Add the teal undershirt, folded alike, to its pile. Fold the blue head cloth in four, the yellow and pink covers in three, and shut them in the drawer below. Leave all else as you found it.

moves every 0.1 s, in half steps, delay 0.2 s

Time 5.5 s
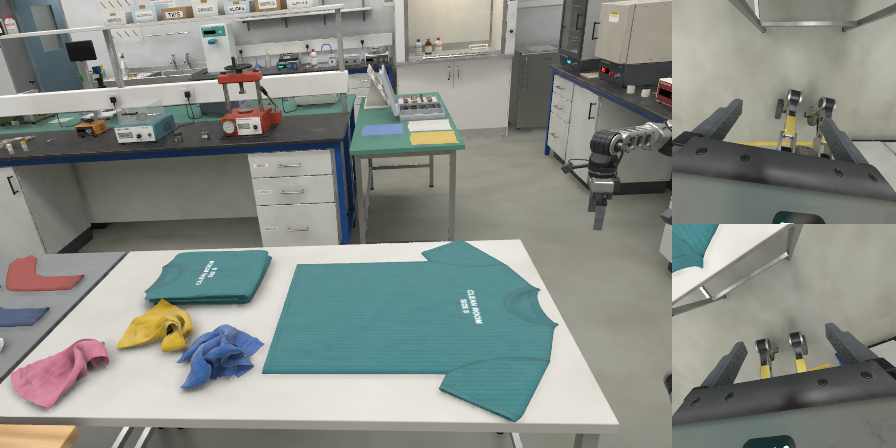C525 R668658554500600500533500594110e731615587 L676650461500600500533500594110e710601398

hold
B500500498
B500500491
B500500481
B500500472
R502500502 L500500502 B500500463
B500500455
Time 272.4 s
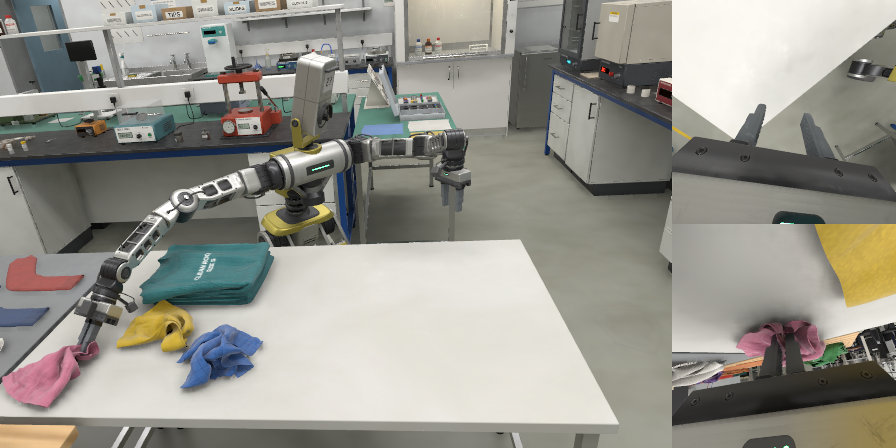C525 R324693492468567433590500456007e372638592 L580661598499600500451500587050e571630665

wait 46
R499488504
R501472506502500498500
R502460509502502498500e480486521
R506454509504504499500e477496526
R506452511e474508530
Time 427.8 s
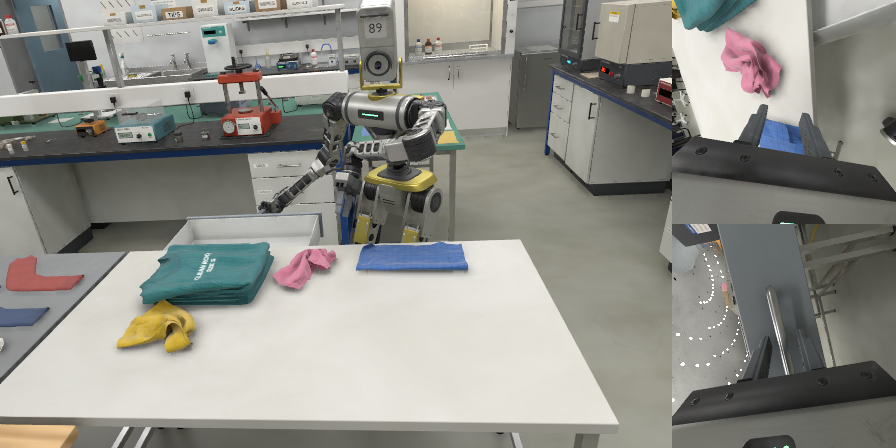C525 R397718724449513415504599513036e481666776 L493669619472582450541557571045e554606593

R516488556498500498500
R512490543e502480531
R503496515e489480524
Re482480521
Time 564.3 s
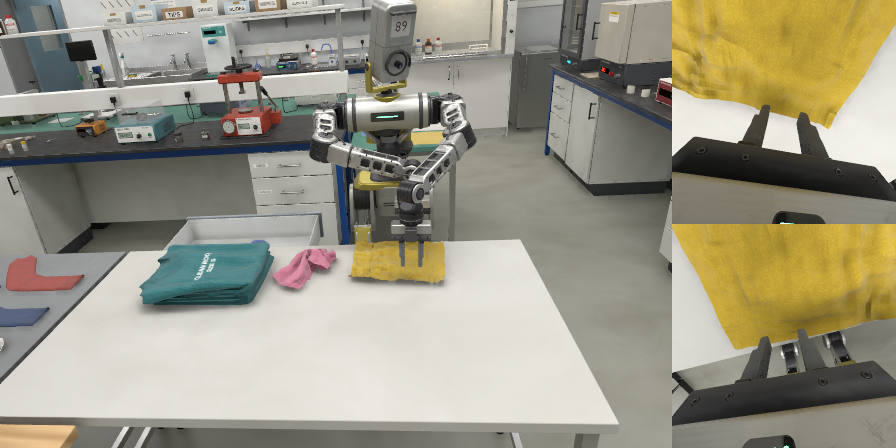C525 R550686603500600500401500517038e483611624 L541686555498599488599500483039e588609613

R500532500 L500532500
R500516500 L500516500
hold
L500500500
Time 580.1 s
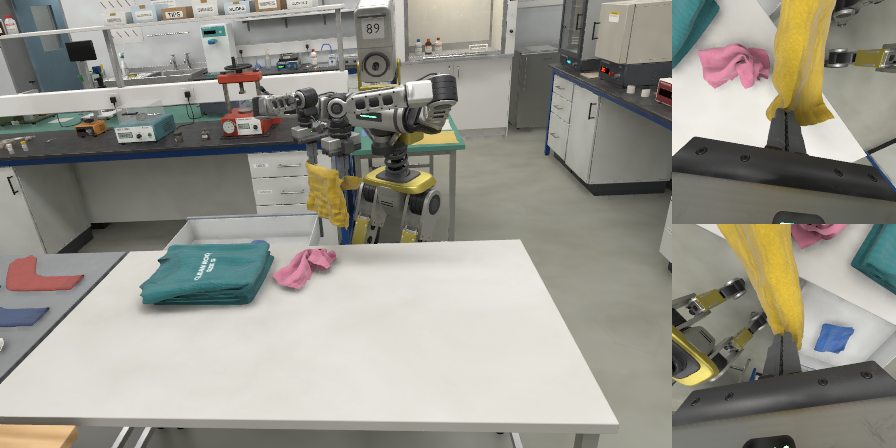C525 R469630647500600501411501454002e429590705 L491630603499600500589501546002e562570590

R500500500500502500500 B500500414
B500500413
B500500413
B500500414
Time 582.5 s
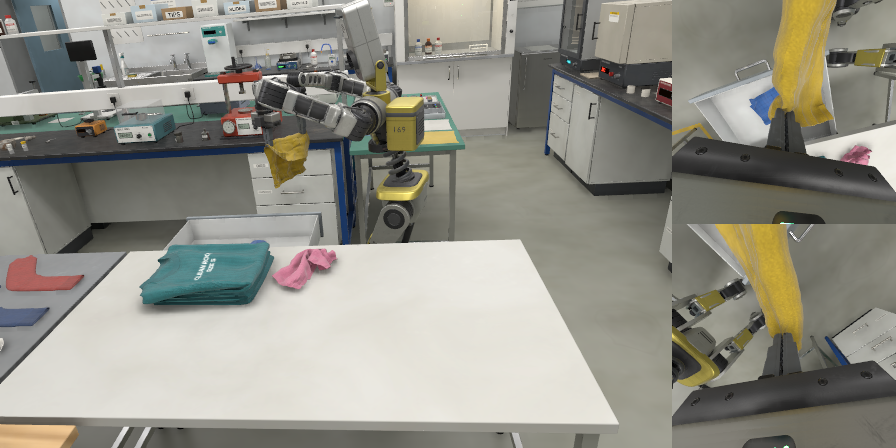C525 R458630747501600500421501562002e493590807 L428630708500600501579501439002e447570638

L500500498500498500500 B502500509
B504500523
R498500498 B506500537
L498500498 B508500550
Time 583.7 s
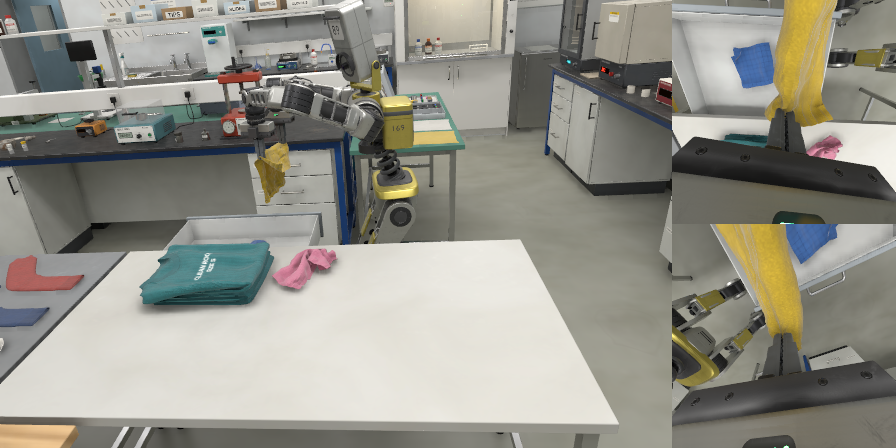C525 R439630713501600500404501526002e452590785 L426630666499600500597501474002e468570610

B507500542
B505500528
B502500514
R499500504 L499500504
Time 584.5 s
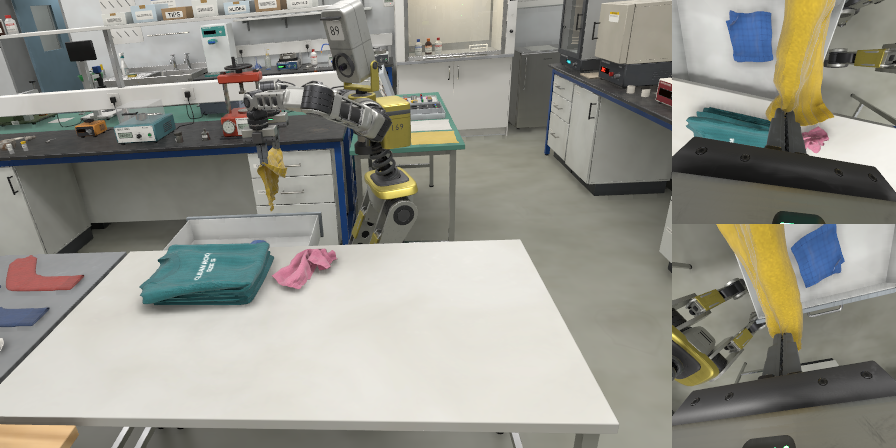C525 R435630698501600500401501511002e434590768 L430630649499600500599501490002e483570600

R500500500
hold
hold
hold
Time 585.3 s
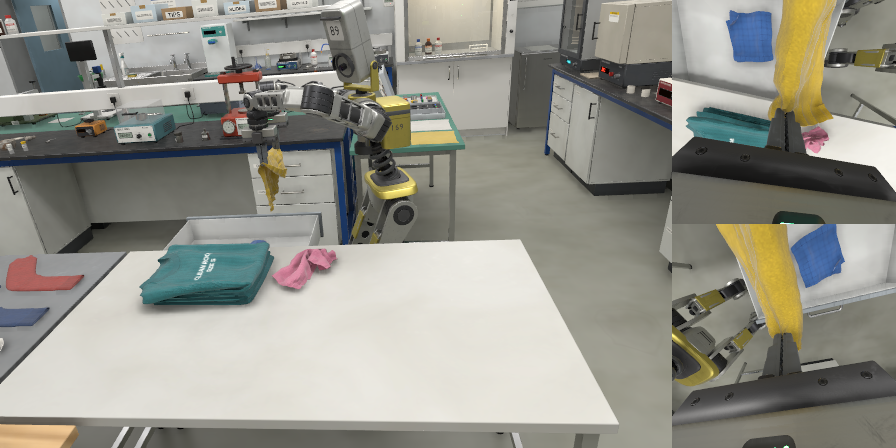C525 R435630698501600500401501511002e434590768 L430630649499600500599501490002e483570600

R473548501 L475548501
R469558502 L471558501
R473564501 L473564501
R478564500 L478566500
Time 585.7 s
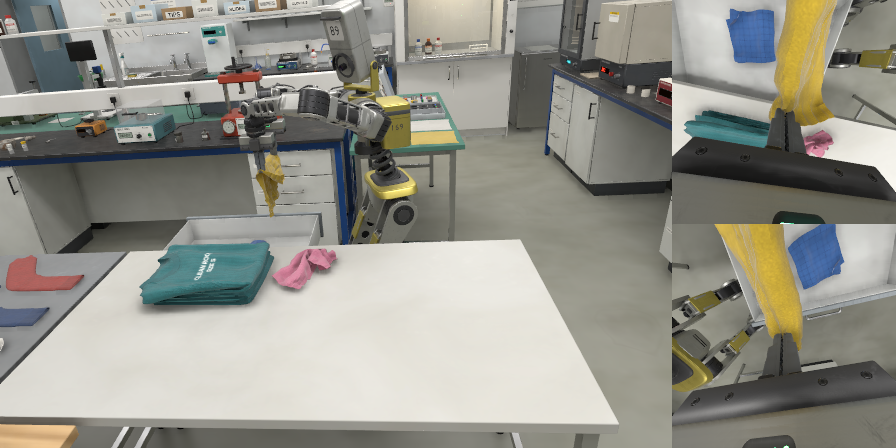C525 R431637698501600500401501511002e434593769 L426637649500600500599501490002e480572601

R484564501500498502500 L484564499
R488564500 L488564500
R492564500 L492564500
R494564499e501526504 L494564499
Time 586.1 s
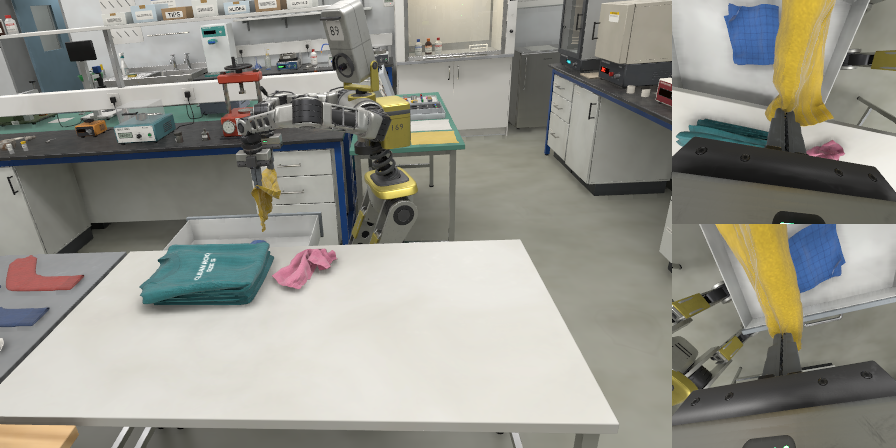C525 R427651698500600500400500510002e433601770 L422651649500600500599500490002e475578602

R496564501 L498564500
R500564500 L500564500
R508566500 L508566500
R515566497 L515566499
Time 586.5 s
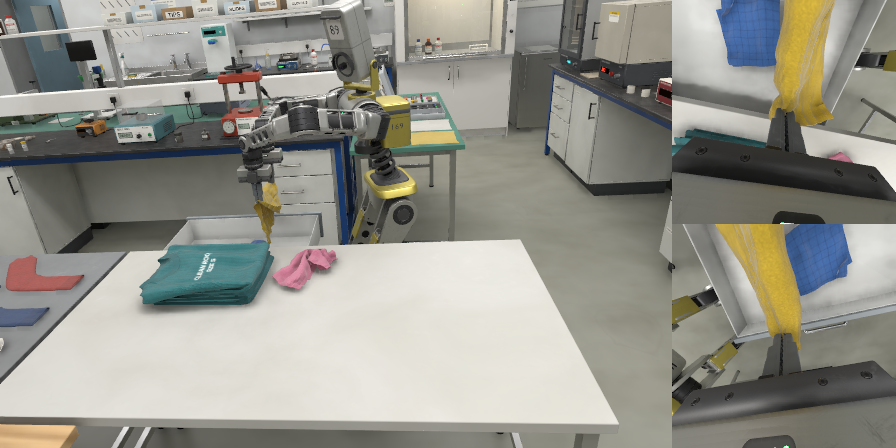C525 R425665698500600500400500510002e433607770 L421665649500600500599501490002e471584603

R521562496 L523564498
R527560497 L527558497e498522498
R533556496e503526496 L533554496e501516496
R539552497 L540552495e507528487
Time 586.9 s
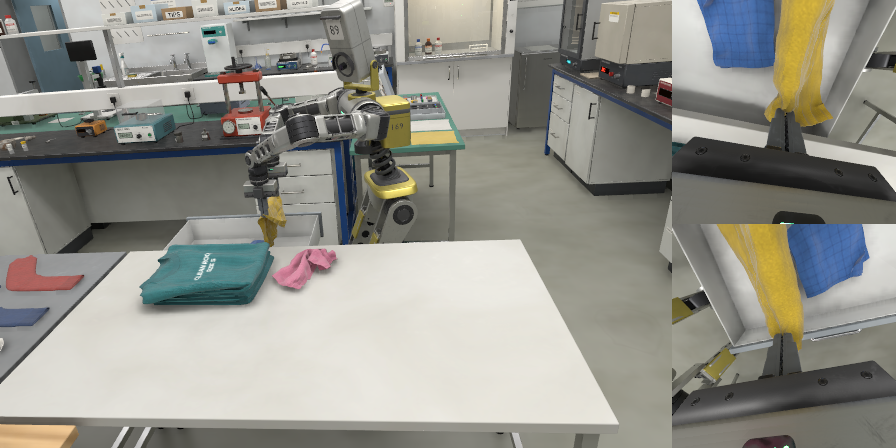C525 R429679698500600500400500510002e434615769 L424679649499600500599501490002e470591603

R545546497 L546548495e512536480
R550546495 L550546493500500498500e517536477
R552546496 L550544495e519542477
R550544495 L550544495e519538477
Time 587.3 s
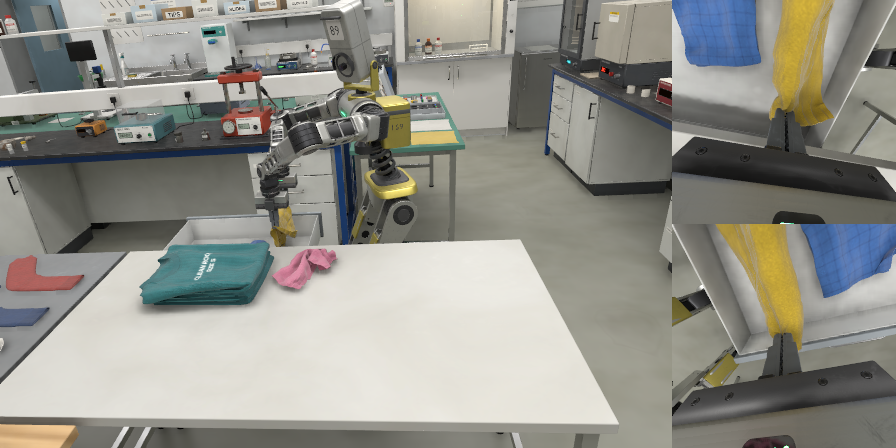C525 R439691697500600500400500510002e435622767 L435692648500600500599500490002e472598599

R546536495e503514494 L546538495e520536479
R542530496e506522489 L542532496e522536482
R531524496 L531524496
R523516496 L521516498
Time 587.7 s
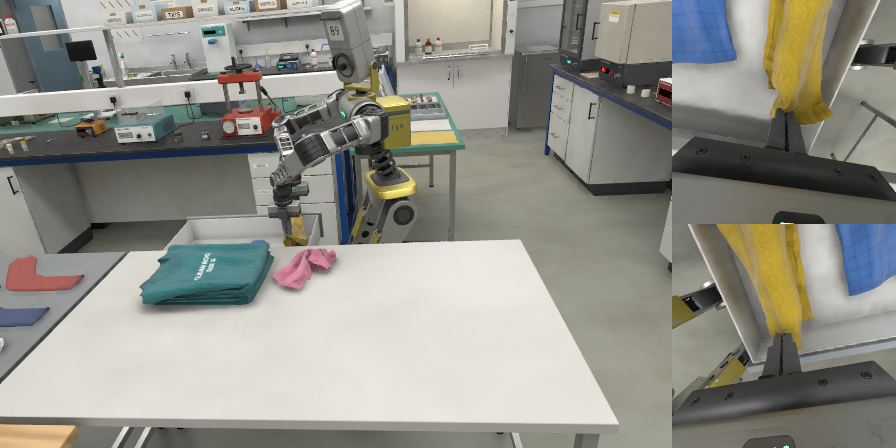C525 R449700696500600500400500510002e437627765 L444700647500600500599500490002e476607595

R510508500 L512508500
hold
hold
hold
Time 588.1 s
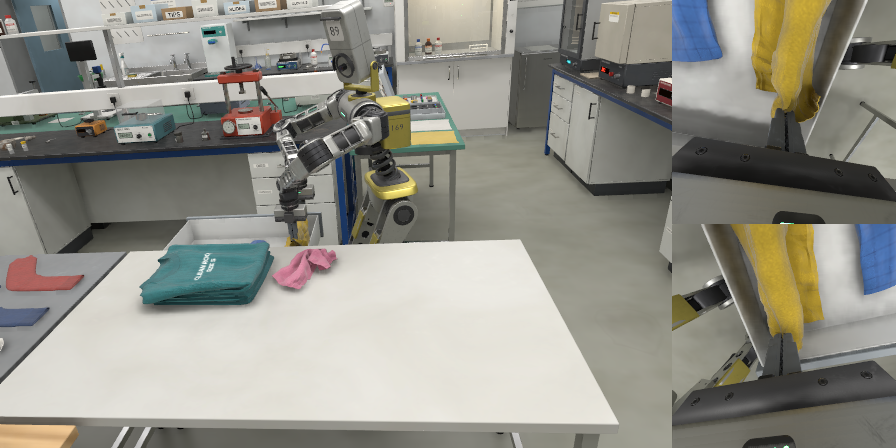C525 R452702696500600500400500510002e437630764 L447702647500600500599500490002e478608594

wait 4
R498508500 L498508500498498498500
R496516501499500496500 L496518499499498496500
R492524500498500491500 L492524500499500494500
R487526502498500489500 L485526501500500490500
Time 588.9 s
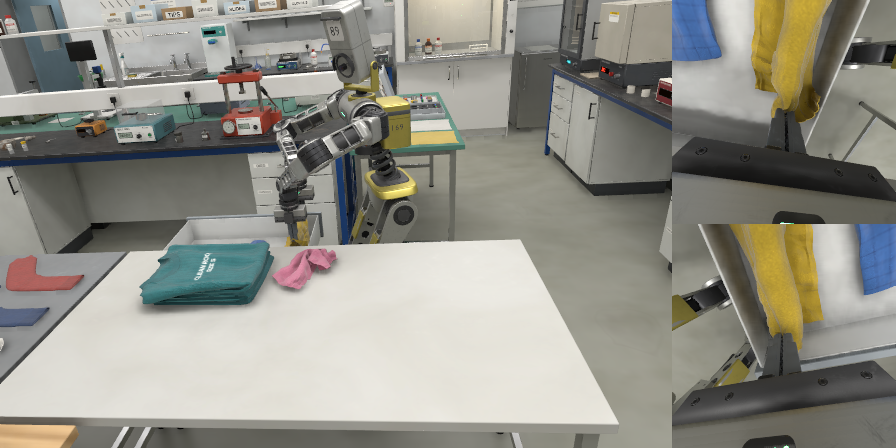C525 R452703696500600500400500510002e437630764 L447703647501600500600499490002e477609594

R479526502498500487500 L479526502499500485500
R473522503499500484500 L473522501497500485500
R471520503499500484500 L471520503497500485500
R473520503499500484500 L471520503499500484500
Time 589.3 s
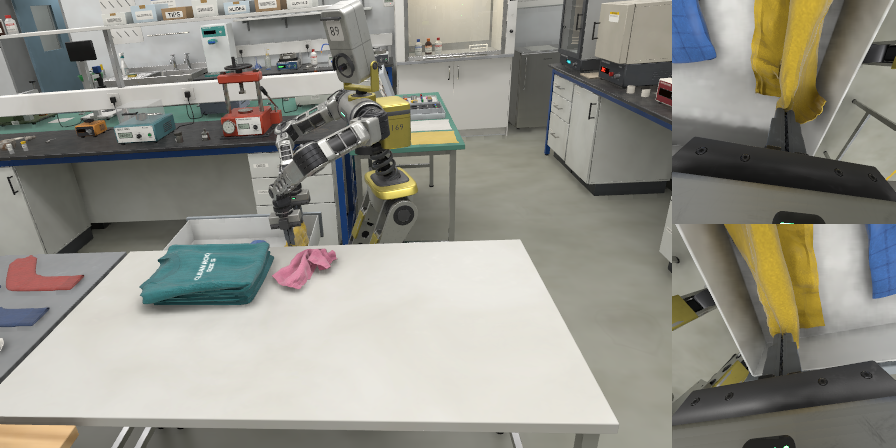C525 R447709696511599499401511510002e439633766 L443709647511599498599489490002e472613600

R473520503501498484500 L473520503499500484500
R471518503503498484500 L473520503499500485500
R473520503503498484500 L473520503497500485500
R475520503503498484500 L473520503497500483500
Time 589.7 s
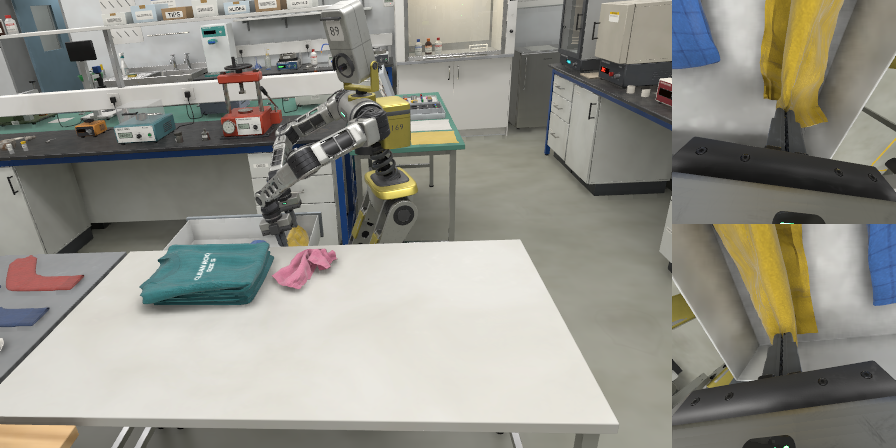C525 R442713697522598499403522509002e439634765 L437713647522598498597478490002e468617606

R475520503503498484500 L473520503497500483500
R473522501503500484500 L475522501499500485500
R477522502503500484500 L477520502498500487500
R481518502503498486500 L482518500498500487500
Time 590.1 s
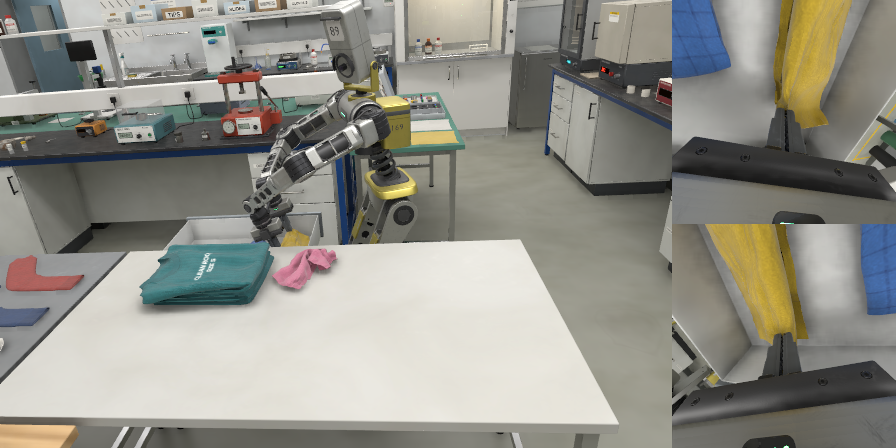C525 R436718697535594502407534509002e441638758 L431718648535594496593465491002e462625619

R485514501502498490500 L485514501498500491500
R492510500 L490510500499500494500
R496504499500500498500
hold
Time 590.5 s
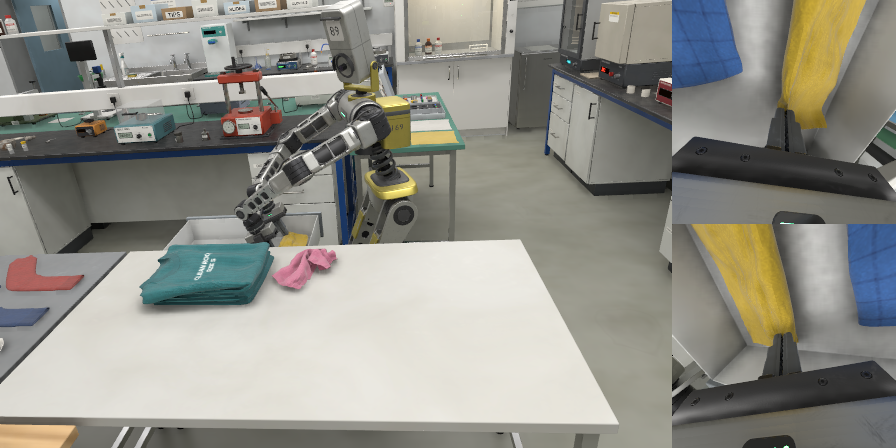C525 R433721698542591504409541509002e442640752 L428721648541591495591459491002e461630626

R500500500 L500500500
hold
hold
hold
R500500500500500500518 L500500500500500500518
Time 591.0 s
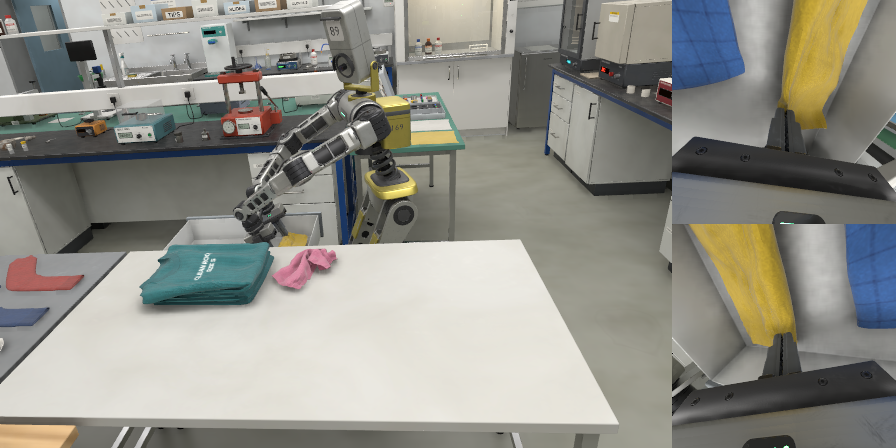C525 R433721697542591504410542509002e443640751 L428721648541591496590458491002e460631628

hold
hold
hold
hold
hold
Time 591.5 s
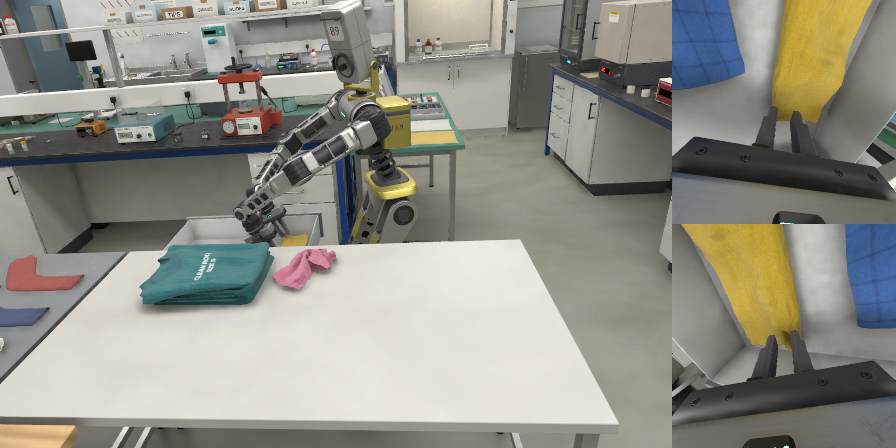C525 R433721697542591504410542509020e443640751 L428721648541591496590458491020e460631628

hold
hold
hold
R487488502502500502500 L487488502
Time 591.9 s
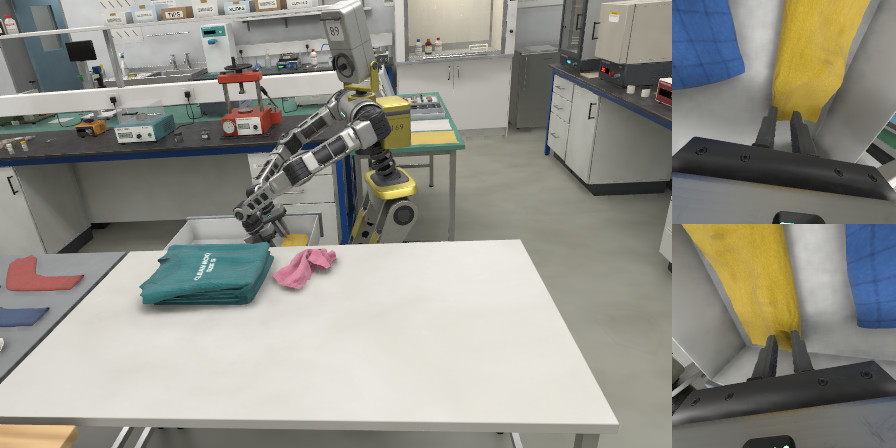C525 R433721697542591504410542509020e443640751 L428721648541591496590458491020e460631628

R473476503501500504500 L475476505501500504500
R467458504500500508500 L466458506502500509500
R469446504502500513500e480460521 L469444502502500513500
R477434504501500515500e476452528 L475432501501498515500
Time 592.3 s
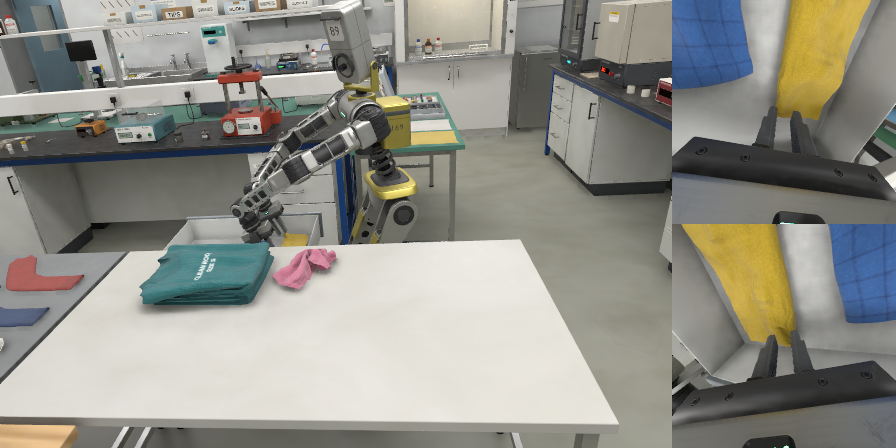C525 R429718698540591505409540509020e442639751 L424718649540592496591460491020e460630629

R483428503499500514500 L483428503501500515500
R489424502499500516500 L489426502501500515500
R492424500497502516500 L492424500501500515500
R494426501495502513500 L494424499501500515500
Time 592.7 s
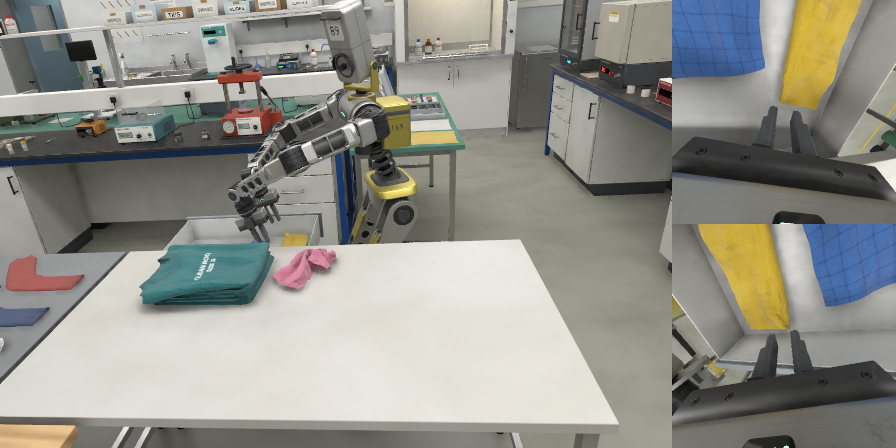C525 R424703698530595504405529509020e437630757 L419703650530595497595470491020e459619622

R494428501495500513500 L496426501502500513500
R496434499496500511500 L496434501502500511500
R498442500496502509500e494464519 L496444499502500509500
R498456502497502507500 L498458500501500506500
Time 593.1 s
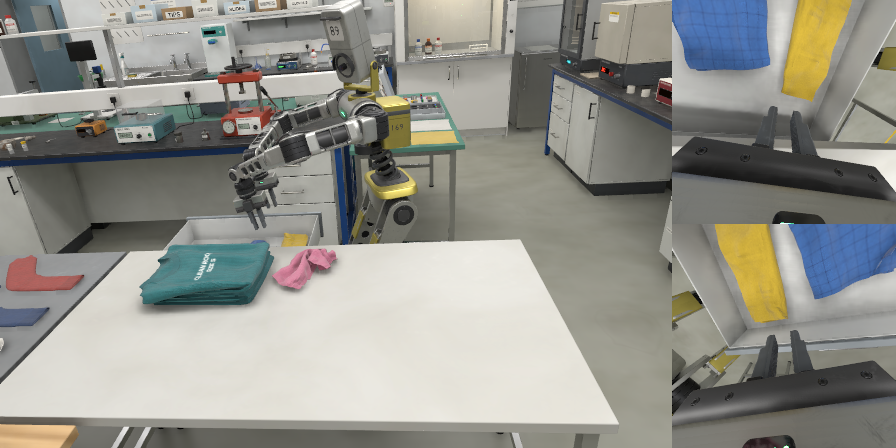C525 R423687699519598501402519509020e435621765 L418687650519598498598481490020e462607613

R498470502497500506500 L500470500501500504500
R500486500 L500484500
hold
hold
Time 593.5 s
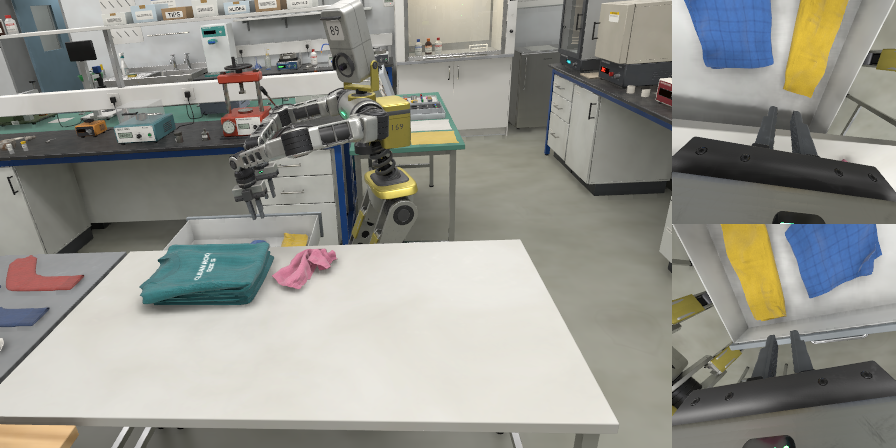C525 R422679699514599499401514510020e434615768 L418679650515599499598485490020e464601609

hold
R498496500502508500500 L500496500500500502500
R496492499502516502503 L502488500499500504503
R492486500501526504500 L504480499499500506500
R490484500503532507500 L506476499501500506500
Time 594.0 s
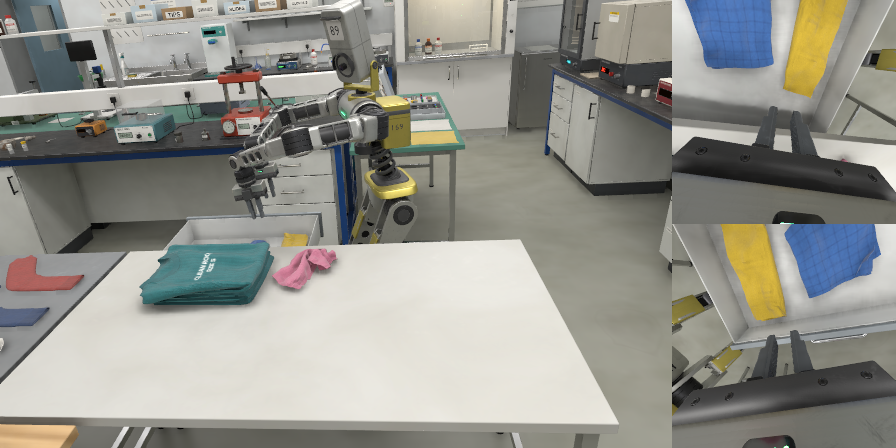C525 R422678699514599499402514512020e434615768 L418678650514599499598486490020e464601609

R490484500503534507500 L506474499501500506500
R490484500503534505504 L506474499501500506503e510474490
R487484502503536505500 L508476500501500506500e513480486
R488484500503536505500 L508476500501500506500e513484486
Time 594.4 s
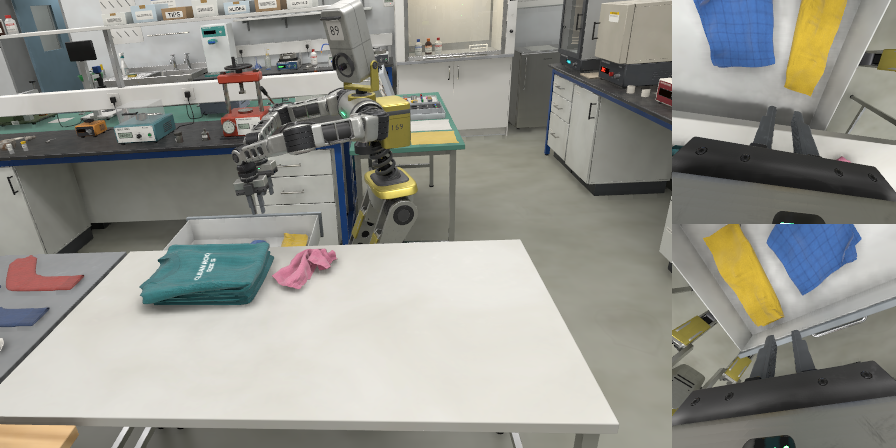C525 R420675699509600498406510533023e434613769 L419673650510600499599490490023e466598606

R490484500503536507500 L508478500501500506500
R487486502503534507503 L508478500501500506504
R487486502503534505500 L508480500501500506500
R488486500503536505500e498484498 L508480500499500506500
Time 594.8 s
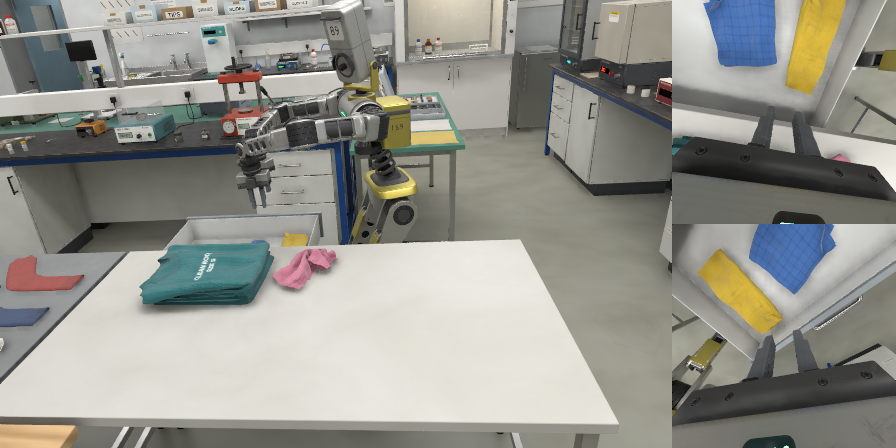C525 R418671699504600498420504560030e433611769 L421668649504600500599496490030e470593602

R488486500503536505500 L510482500499500504500
R488488500502534502500 L510482500
R486488499502534502500 L510484500500500502500
R484486499500536500503 L512484502500500502503
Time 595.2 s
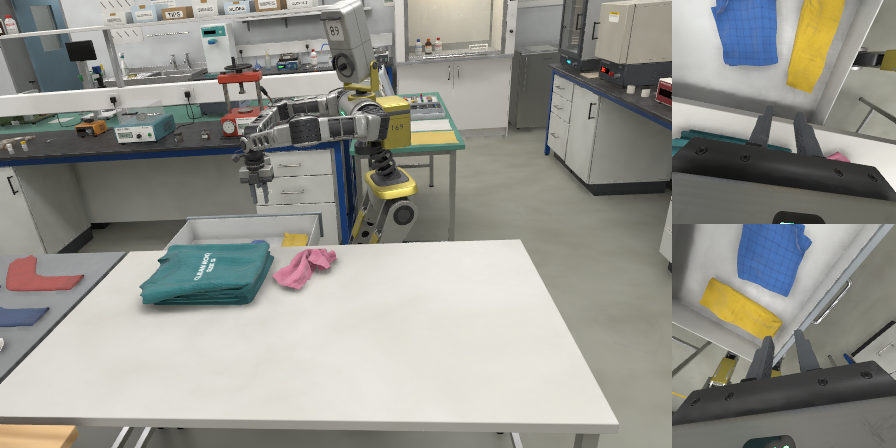C525 R415668699501600500438500579030e433608769 L423663649500600499600500490030e472591600

R484486499500536500500 L512484502500498500500
R484488499500536500500 L511484504
R484488497500536500500 L513486505
R485488495500536500500 L513486505500498500500
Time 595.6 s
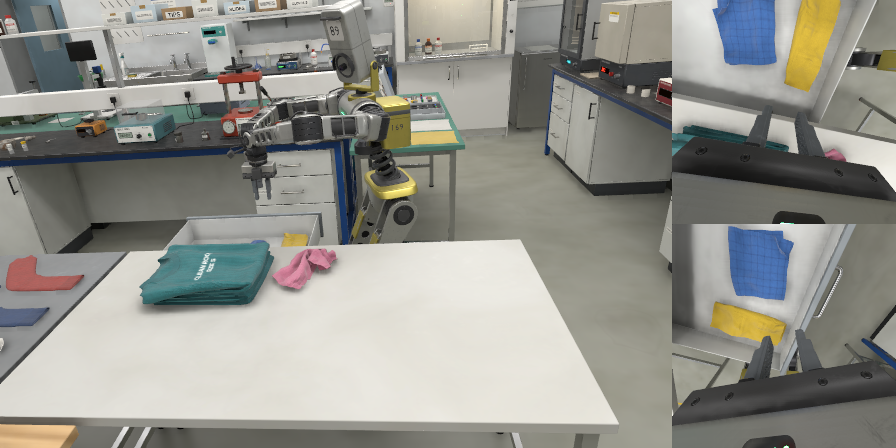C525 R412665699500600500461500592033e433608767 L425660650500600499600500491033e474589599

R483488495500534500500 L514486503
R483488495500534500500 L513488505
R484490497500536500500 L515488505
R484492497500536500500e498488489 L515488505500498500500
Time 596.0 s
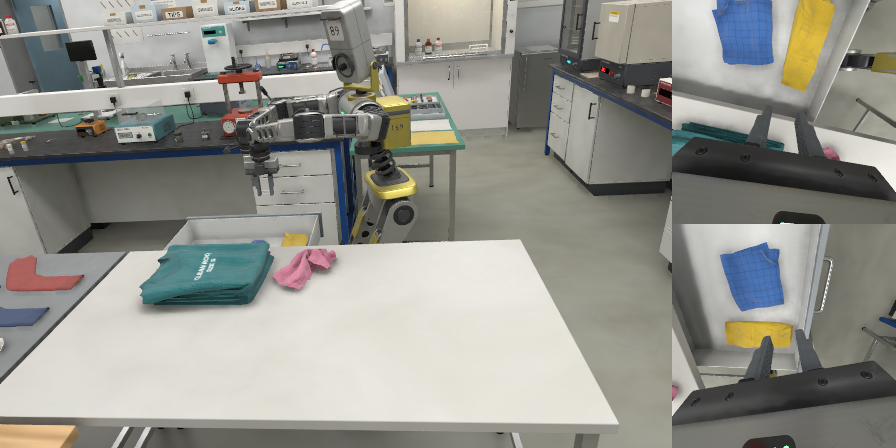C525 R408663698500600500484500599033e433607766 L428657651499600499600501492033e475588598

R485494495500536500500 L515490505
R485496493500536500503 L515490505500498500503
R485498495500536500500 L517490505500496500500
R485500495500534500500 L517490505500494498500
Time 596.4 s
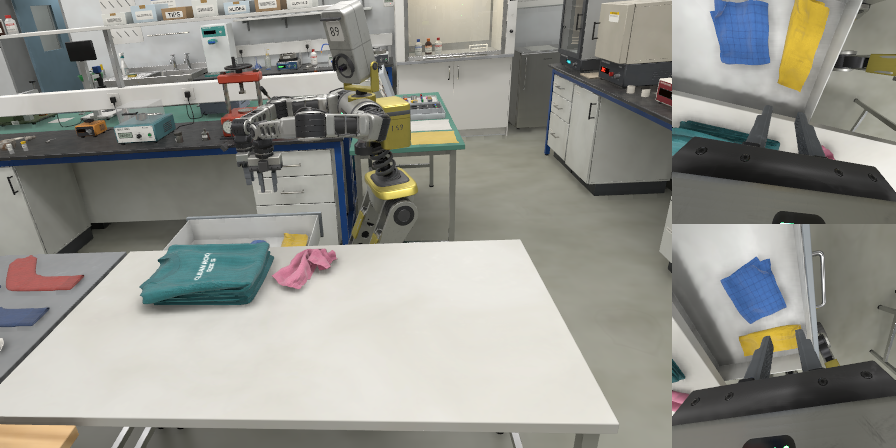C525 R405661697501600500511500599033e432605764 L431655652499600499600501493033e476587597

R487500495500534500500 L518492503500494498500
R487500495500536500500 L518492503500494500500
R487500495500536502500 L519492506500494500500
R487500493500536502503 L519492506500492500500
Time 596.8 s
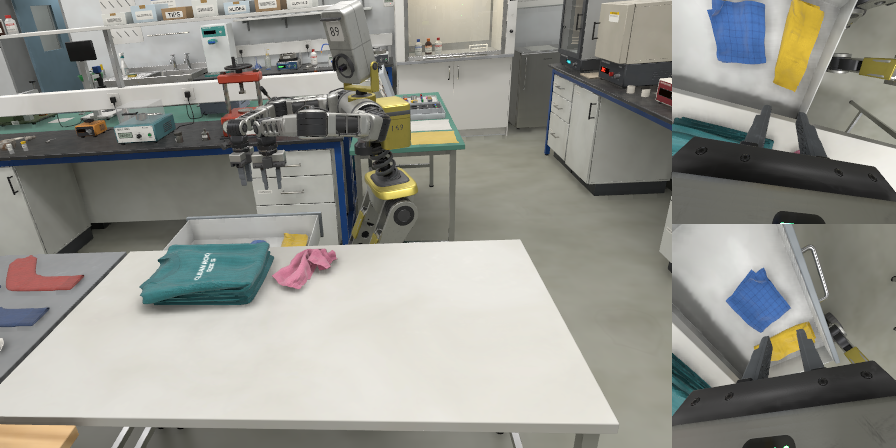C525 R402661696501600500540500592036e432606761 L435653653500600499600500497036e478585596

R487500491500536500500 L521492506500492500500
R487500491500536500500 L521492506502492500500
R487500493500534500500 L521494506502494500500e509486496
R487500493500534500500 L521494506500494500500e507488497
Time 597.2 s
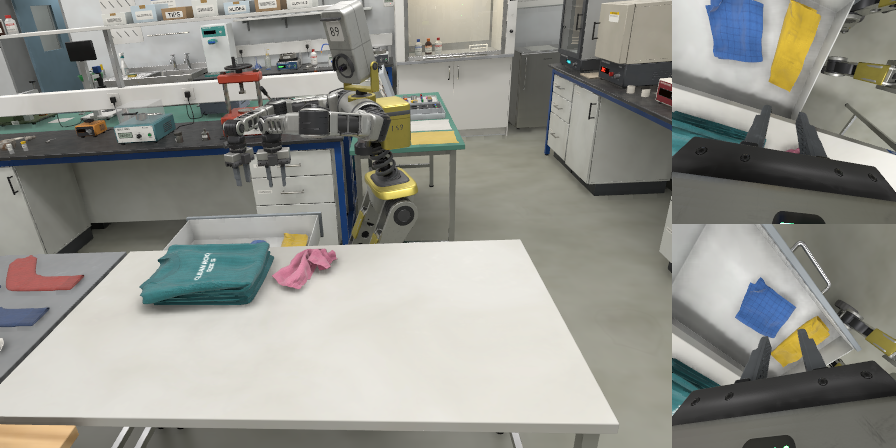C525 R399661694500600500563500578039e432606758 L440651654500600499600500503036e480584595

R487500491500536500500 L523494507498492500500
R487502491500536500500 L523496507500492500500
R489500492500532500500 L521494506500494500500
R491500494500526500503 L520496504500494498500
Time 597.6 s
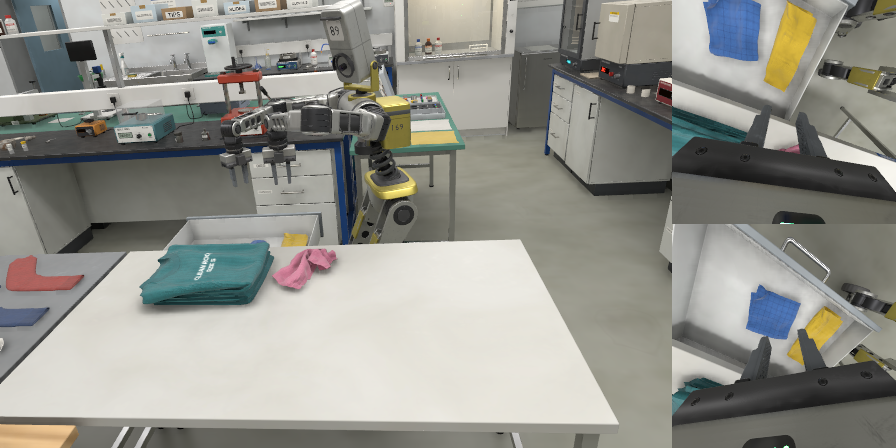C525 R396661693500600500581500558039e433606754 L444649655499600499600501508036e481582594

R493500497500520500500 L514498503
R494500497500514500500 L509498504500498500500
R498498498500508502500
hold
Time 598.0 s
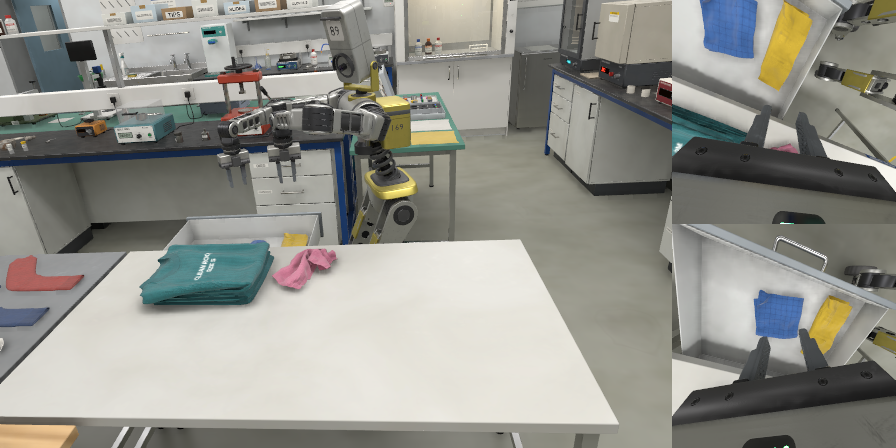C525 R394661692501600500590500544042e433606753 L448649656500600499599500511036e482582594

R500500500500500500500
hold
hold
hold
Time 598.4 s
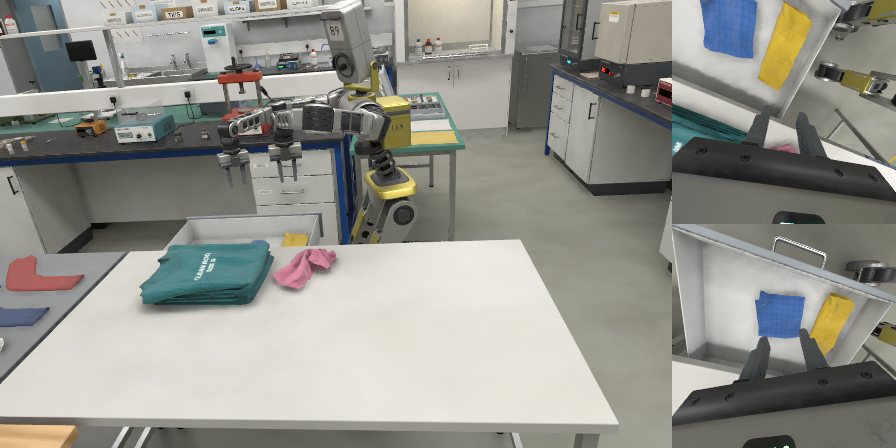C525 R394661691500600500591500540042e433606752 L448648657500600499599501512036e482582594

B498500505
B496500515
R500498500 B493500526
R500498498 L502500498 B490500536
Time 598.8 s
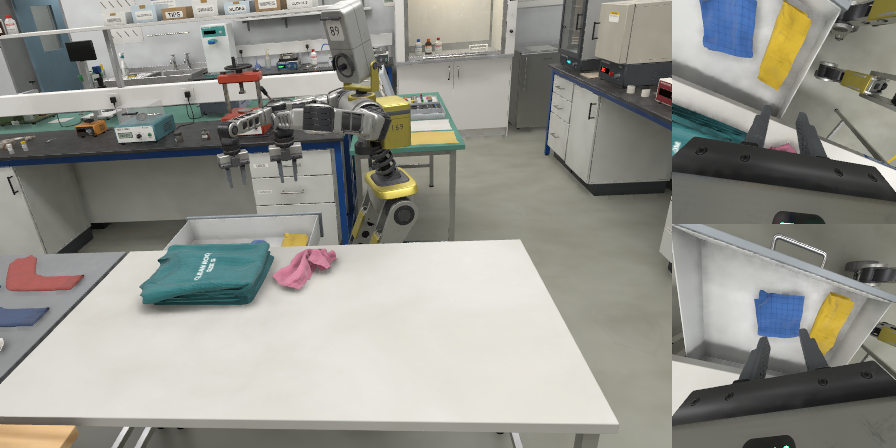C525 R395661690500600500591500542042e433606752 L449649656500600499599500513036e483582594

L502500498500498500500 B487499545
L502500498 B484499553
R500500498 B482499561
B481499568
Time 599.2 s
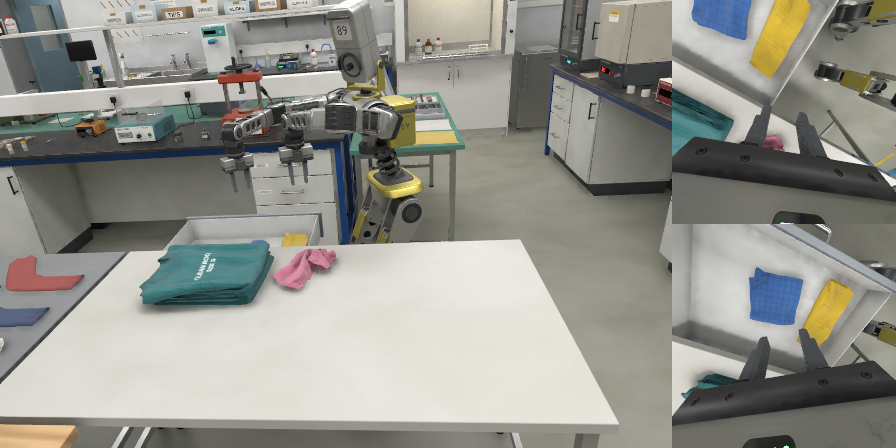C525 R402661675500600500586500552042e433606743 L460649648500600499597500525036e498582591

L500500498 B480499573
R500500500 B478499577
B477498580
B477498581
